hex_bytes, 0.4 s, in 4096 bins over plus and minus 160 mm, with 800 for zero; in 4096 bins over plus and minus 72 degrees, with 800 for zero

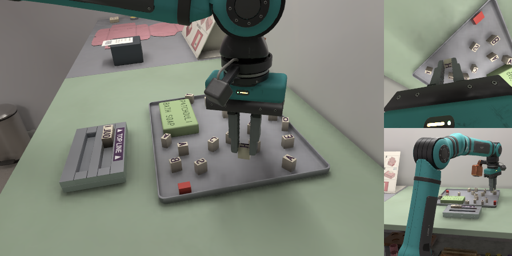R 65 280 390, 0 100 0, -94 0 33, 19. Camera 349, -4 52 85, 100 8 0

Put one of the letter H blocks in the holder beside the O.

806CE97958058006D6FFF
